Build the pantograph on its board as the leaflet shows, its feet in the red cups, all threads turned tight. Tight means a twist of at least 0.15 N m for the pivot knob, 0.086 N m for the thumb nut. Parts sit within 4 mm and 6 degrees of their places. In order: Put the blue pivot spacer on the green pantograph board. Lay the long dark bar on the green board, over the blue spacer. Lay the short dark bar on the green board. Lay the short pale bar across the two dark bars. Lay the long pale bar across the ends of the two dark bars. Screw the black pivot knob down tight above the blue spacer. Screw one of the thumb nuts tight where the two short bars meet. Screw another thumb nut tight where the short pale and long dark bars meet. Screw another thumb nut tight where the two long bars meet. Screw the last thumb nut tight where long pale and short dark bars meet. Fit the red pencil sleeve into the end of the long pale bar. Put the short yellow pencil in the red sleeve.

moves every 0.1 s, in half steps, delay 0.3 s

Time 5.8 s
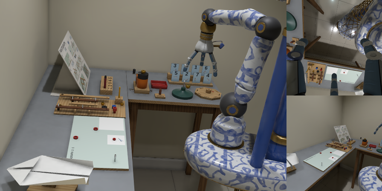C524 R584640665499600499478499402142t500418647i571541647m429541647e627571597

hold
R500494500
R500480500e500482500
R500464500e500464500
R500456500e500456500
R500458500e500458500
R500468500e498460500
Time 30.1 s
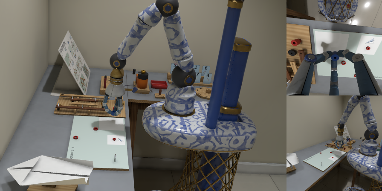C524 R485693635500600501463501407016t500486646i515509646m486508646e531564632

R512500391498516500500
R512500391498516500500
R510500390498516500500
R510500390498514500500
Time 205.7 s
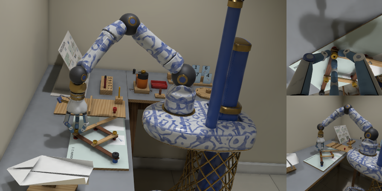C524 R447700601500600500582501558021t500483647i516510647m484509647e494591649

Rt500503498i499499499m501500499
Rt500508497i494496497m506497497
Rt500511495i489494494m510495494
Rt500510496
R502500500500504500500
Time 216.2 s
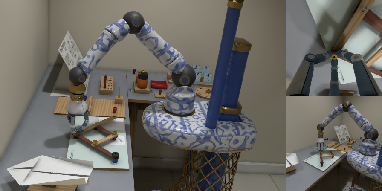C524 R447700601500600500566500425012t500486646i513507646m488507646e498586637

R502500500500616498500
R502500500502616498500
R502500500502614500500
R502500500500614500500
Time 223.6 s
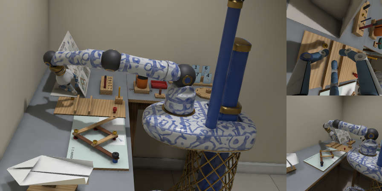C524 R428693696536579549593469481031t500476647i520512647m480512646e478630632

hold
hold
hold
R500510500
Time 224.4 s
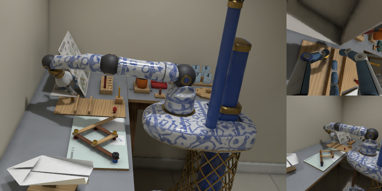C524 R427698701538577551593468479031t500476647i520512647m480512646e476636638

R500522500
R500512500
hold
hold
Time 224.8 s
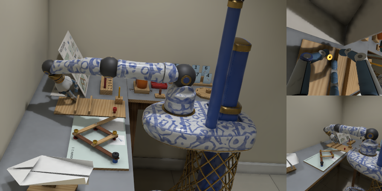C524 R427705701538577551592468479031t500476647i520512647m480512646e476640639

Rt500504500i497499500m502499500
R502500500t500506500i496497500m504497500
Rt500506500i496497500
Rt500505500i495497500m504497500
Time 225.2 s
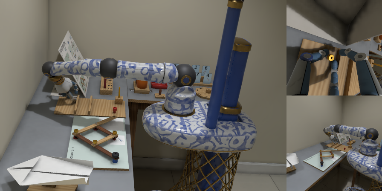C524 R427707701538577551593468479031t500476647i520512647m480512646e476641639

Rt500503499i497499499m502499499
Rt500504497i495497497m505497497
hold
Rt500505498i496498498m506495497
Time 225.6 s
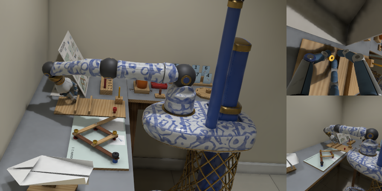C524 R427707701538577551593468479020t500482647i515508647m483510647e476641639

Rm505495498
hold
hold
R494498498
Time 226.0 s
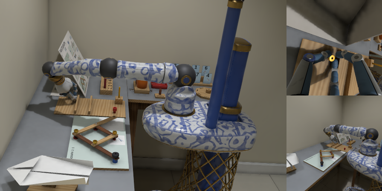C524 R427707701538577551593468479015t500483646i511506644m485510646e476641639

R490496495
R490498493
R490500493t500503499m503496498
R494502496t500501500m501498500
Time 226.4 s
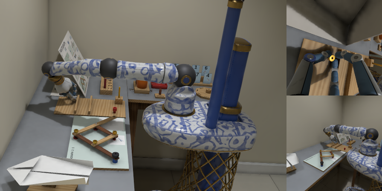C524 R426706701538577551592468480014t500484646i510506644m485510646e476641639

Rt500499500i501500500m499500500
Ri501501500m499501500
Rt500498499i502501500m498501499
Rt500498499i503502500
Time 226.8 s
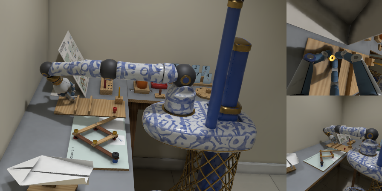C524 R424707700538577551592468479015t500483647i510506644m485511647e476643642

Rt500494500i506504501m495502500
Ri508504502
Ri507504502m497501500
Ri505503502m499500500
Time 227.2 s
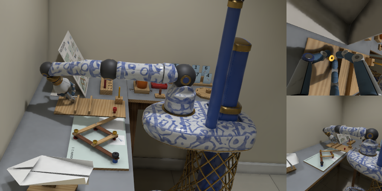C524 R424707700538577551593468479020t500480646i512507644m483512646e476643642

R500496500i503502501
R500486500i502501501
R500476500
R500470500
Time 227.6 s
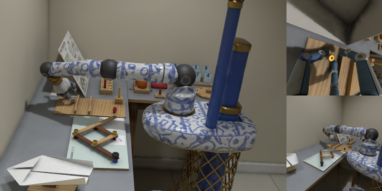C524 R424706700538577551593468479032t500476646i520512646m479513646e476643642

R498470500
R500482500
hold
hold
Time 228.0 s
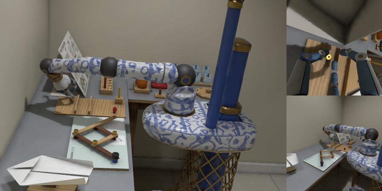C524 R424701700538577551593468479033t500476646i521512647m479513646e476640641

hold
R504496500492488493500i499499500
R510490501483472487500t500504499i495497498m504497499
R520488503470452476500t500502500i498499500m501499500
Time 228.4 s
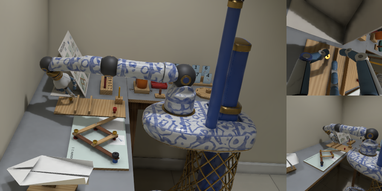C524 R424700700538577551593468479033t500476646i521512647m479513646e476639641

R528488504460434467500t500502499i497499499m501498499e512436469
R532488504456422465500t500505498i493496497m506496497e514430473
R534490502452416465500t500500501i500499500m500500501e519426487
R534492504452412465500t500503499i496498498m504498499
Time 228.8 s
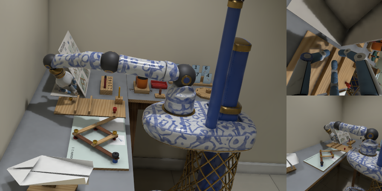C524 R427698700535580548589455511027t500478646i518511646m481511646e477633637

R532494504454408467500t500506498i493496497m508496497
R530492504456404471500t500499501i503502502m498501501
R530492504458402473500t500496502
R526494504462402475500
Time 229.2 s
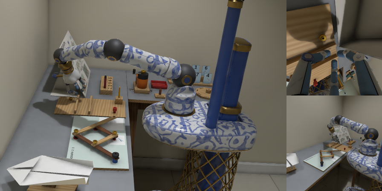C524 R434697701528588539548452574020t500481645i514508644m484509645e480617634

R516494501463402477500
R498494500465402480500
R482498499467404484500
R476500498471408488500
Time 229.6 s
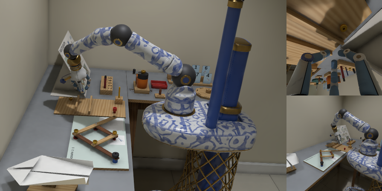C524 R440696701520593530475476594026t500479646i518510646m482510646e486602641

R474500498473408490500
R474498500474408492500
R474500500476410494500
R476502498478414498500
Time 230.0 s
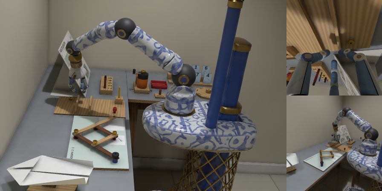C524 R436696700513597520417500556026t500479647i518510647m481511646e490597652

R476502498482416501500
R476500498484422501500
R476502498486426503500
R478504498488434503500
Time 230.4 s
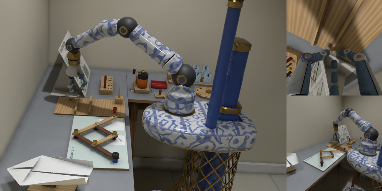C524 R430696700506599510401507492026t500479647i518510647m481511646e492598662

R482504501492444503500
R488504499494460504500
R494504500496476504500
R498502500
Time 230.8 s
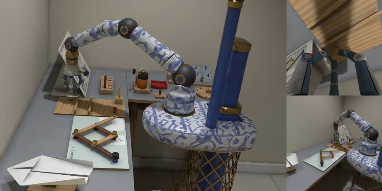C524 R425696699502600502418503442026t500479647i518510647m481511646e493601670

hold
R500500500500500500500
R500500500
R500502500t500501500m501500500
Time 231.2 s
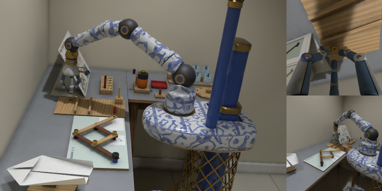C524 R424697699500600500428500431026t500479647i518510647m481511646e493602673

R502512498
R502524500
R502532500
R502536500
R502534498
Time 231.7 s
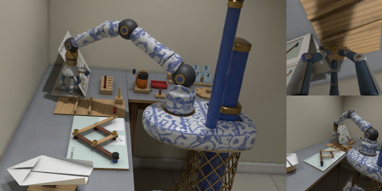C524 R424698699500600500428500430026t500479647i518510647m482511646e493603673

R502526498
R502514500
hold
hold
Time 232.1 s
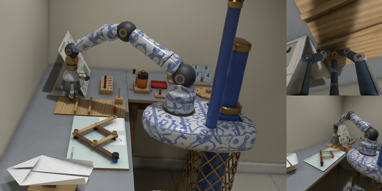C524 R424706699500600500428500431025t500480647i518510647m482511646e491606673

Rt500503500i498499500m501499500
Rt500505500i496497500m503498500
Rt500505500i496497500
Rt500505500i495497500m503498500
Rt500505500i495498500m503498500
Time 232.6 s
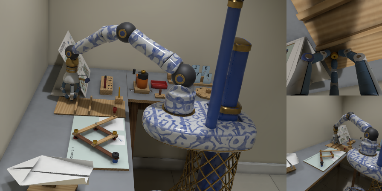C524 R424707699500600500428500431025t500480647i518510647m482510646e491607673

Rt500501500i498499499m501499500
Rt500504497i494496496m506496497
Rt500508495i489493493m512493493
R500498500t500511494i487492492m514492492
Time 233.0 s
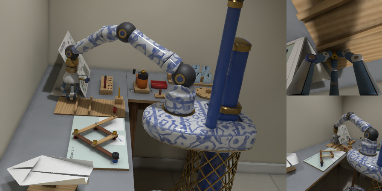C524 R424707699500600500428500431016t500486647i514508647m485509647e491607673

R500482500t500510495m513493493
R498466500
R500454500m513494493
R500452500
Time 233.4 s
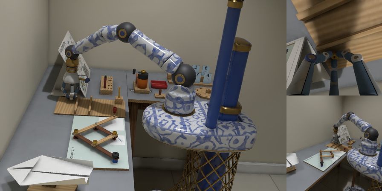C524 R424707699500600500428500431014t500486646i512507646m486508646e491607673

R500466500
R500482500
R500494500
hold
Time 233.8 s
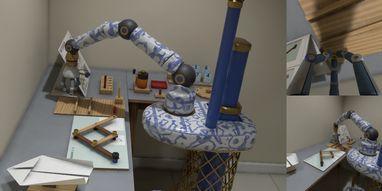C524 R424699699500600500428500431013t500486646i512507646m486508646e493602673

hold
R502488494500490500500
R509476485500476500500
R523476459500454500500
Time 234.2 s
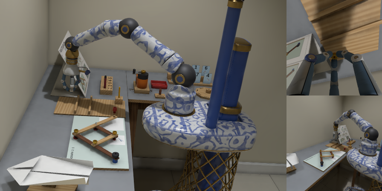C524 R424696699500600500428500431013t500486646i512507646m486508646e494601672

R537482434500434500500
R544490421500420500500
R548496417500412500500
R546500419500410498500
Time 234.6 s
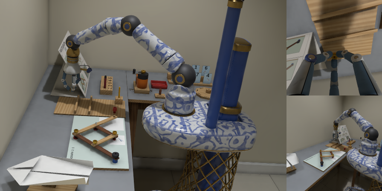C524 R427693694500600500442500418013t500486646i512507646m486508646e496596671

R544498419500412498500i489492493
R542498421500412498500
R543500423498410498500
R541500425498410498500
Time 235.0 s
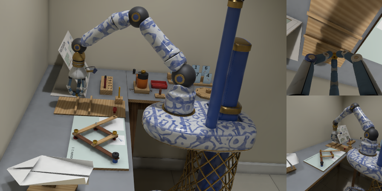C524 R437692677499600501502501400013t500486646i512507646m486508646e504585667

R541500425500410500500
R543500423500410500500
R544498421498410498500
R544498419498410498500
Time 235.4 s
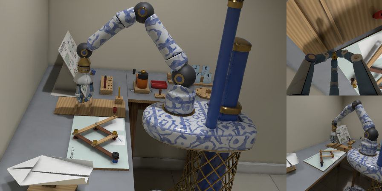C524 R446692660500600501564501423013t500486646i513507646m486508645e509580665

R546500417498412500500
R548500417500416500500
R543500423500424498500
R532502440498444498500
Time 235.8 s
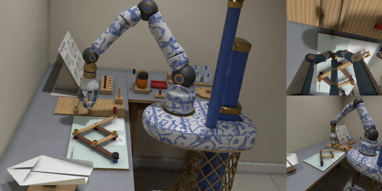C524 R455692643500600501598500481013t500486646i513507646m486508645e513576663

R521506459498464500500e494506506
R511506479498480500500e491508509
R505506490e494506506
hold
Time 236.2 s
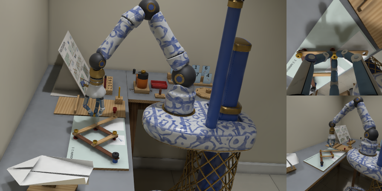C524 R464692627500600501593500536013t500486646i513507646m486508645e514575660

R502502500500500500500
hold
hold
R500508500
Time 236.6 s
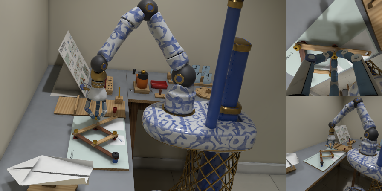C524 R466694624500600500590500544013t500486646i513507646m486508645e512576661

R500516500
R500518500
R500516500
R500512500i488493493m512493493
